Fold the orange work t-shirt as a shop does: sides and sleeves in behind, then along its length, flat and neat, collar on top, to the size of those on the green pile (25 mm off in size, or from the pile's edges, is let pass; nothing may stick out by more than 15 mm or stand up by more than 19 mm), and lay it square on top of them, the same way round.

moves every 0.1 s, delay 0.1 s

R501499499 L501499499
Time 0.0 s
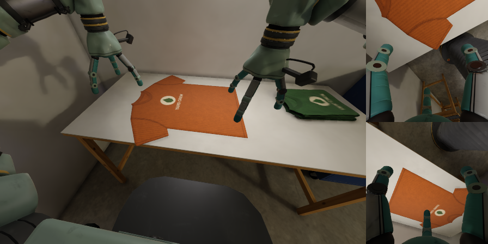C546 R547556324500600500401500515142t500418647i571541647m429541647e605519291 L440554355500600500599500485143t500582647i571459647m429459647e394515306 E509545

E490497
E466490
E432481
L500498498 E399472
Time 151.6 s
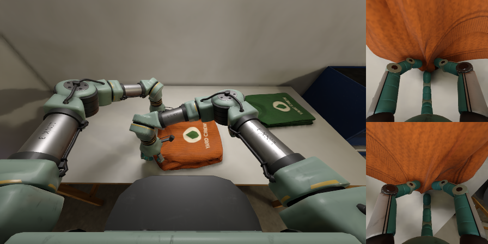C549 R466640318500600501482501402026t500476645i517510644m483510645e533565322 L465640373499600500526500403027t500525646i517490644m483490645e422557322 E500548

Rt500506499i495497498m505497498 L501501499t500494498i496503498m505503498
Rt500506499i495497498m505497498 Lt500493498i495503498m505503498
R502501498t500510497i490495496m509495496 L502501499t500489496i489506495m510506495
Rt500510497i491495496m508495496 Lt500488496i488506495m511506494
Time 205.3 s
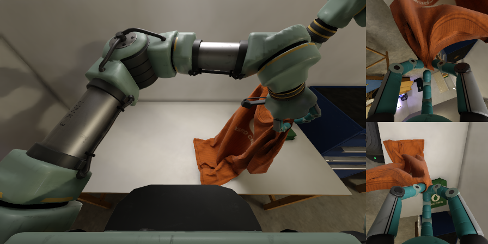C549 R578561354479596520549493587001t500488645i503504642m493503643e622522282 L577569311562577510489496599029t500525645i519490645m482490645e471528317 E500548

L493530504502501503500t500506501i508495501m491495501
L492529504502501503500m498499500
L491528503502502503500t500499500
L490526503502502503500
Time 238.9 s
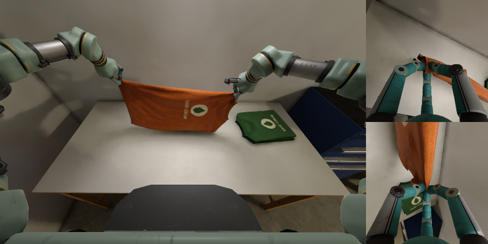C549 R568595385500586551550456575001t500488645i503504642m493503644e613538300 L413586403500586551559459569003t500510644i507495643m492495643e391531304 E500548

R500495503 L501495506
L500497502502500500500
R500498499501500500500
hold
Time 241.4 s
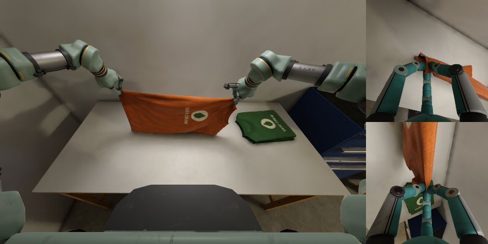C549 R568601379500590543550463578000t500488645i503504642m493503644e613539299 L412597392500590544557464574003t500510644i507495643m492495643e386532301 E500548

R500517482493500500500 L499520468493497499500
R500518481493500500500 L499521468493498499500
R500518481493500500500 L500521469493498499500
R500518480493500500500 L500522469493498499500
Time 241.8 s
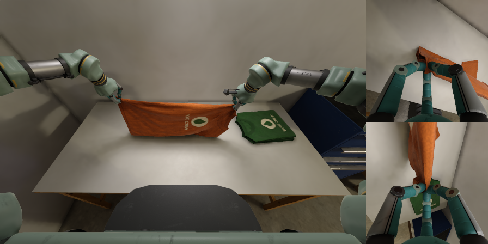C549 R568607373500593536550469581000t500488645i503504642m493503644e614541299 L412604382500593537554469578003t500510644i507495643m492495643e382533297 E500548

R500518480494500500500 L500522470493498499500
R500518480494500500500 L499522471494498500500
R500517481495500500500 L500521473494499500500
R501516482495500500500 L500520474495499500500
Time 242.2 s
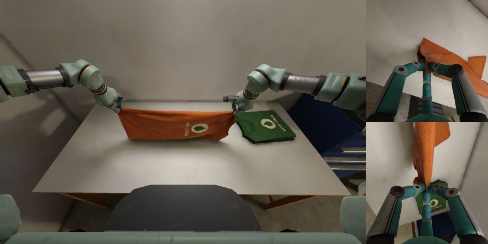C549 R568614367500596529550475583000t500488645i503504642m493503644e615543299 L412612372500595530553475581003t500510644i507495643m492495643e379536295 E500548

R501516482495500500500 L500518476495499499500
R501515483495500500500 L500517478495499500500
R500513484496500500500 L500515480496499500500
R500511486497500500500 L500513482496499500500
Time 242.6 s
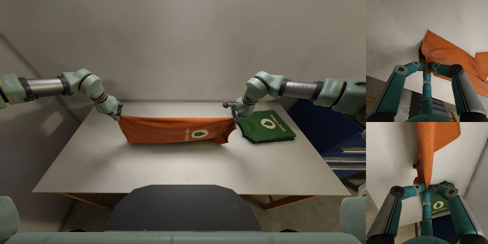C549 R568620362500597523550480584000t500488645i503504642m493503644e616545298 L412619365500597524552479583003t500510644i507495643m492495643e377538293 E500548

R500509488497500500500 L500511485
L500506490498500500500
R500502495
hold
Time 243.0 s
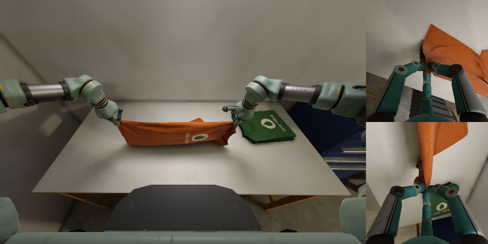C549 R568623359500598521550482585000t500488645i503504642m493503644e617547298 L412623361500598521551482584003t500510644i507495643m492495643e376540292 E500548

hold
hold
hold
hold
L501498499
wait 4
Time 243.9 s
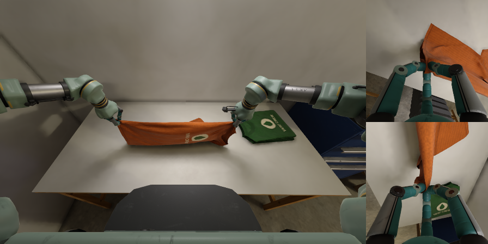C549 R568623358500598520550482585000t500488645i503504642m493503644e617547298 L412623361500598521551482584003t500510644i506495643m492495643e376540292 E500548

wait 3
R501500496 L500500496
R501502493 L500502492499500500500
R501505489499500500500 L500505489
R500506487 L500506487498500500500
R500507486498500500500 L500507485
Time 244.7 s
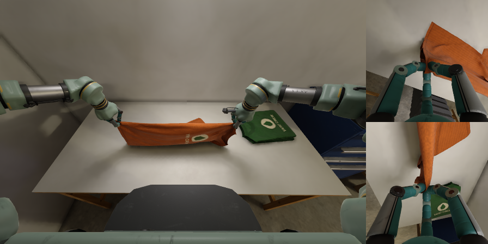C549 R568624356500598520550483585000t500488645i503504642m493503644e617547297 L412624359500598520551483584003t500510644i506495643m492495643e375540292 E500548

R500507485 L500507484498500500500e498501498
R501509484498500500500 L500509483e498501498
R501510483498500500500 L500509482498499500500
R501511482498500500500 L501510481
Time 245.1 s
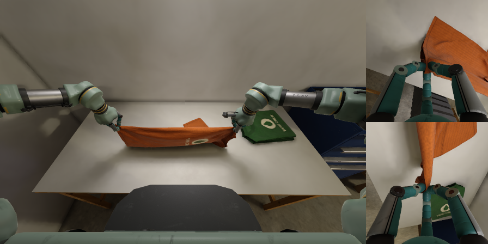C549 R568627352500598518550484585000t500488645i503504642m493503644e619548296 L412627354500598518551485585003t500510644i506495643m492495643e374541290 E500548

R500511481498500501500 L501511480498499500500e494510494
R500512480498500501500 L500512479498500500500e493515494
R500512480498500500500 L500513478497500500500
R500513480498500500500 L500513477
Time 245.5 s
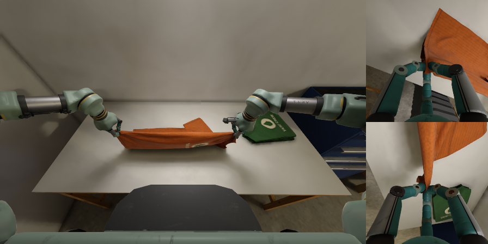C549 R568631346500599516550487586000t500488645i503504642m493503644e620550294 L412631348500599516551486585003t500510644i506495643m492495643e372543288 E500548

R500514479498500500500 L500514477498500500500
R500516478497500500500 L500516477498500500500
R500516478 L500516477
R501517478498500500500 L500517476498500500500
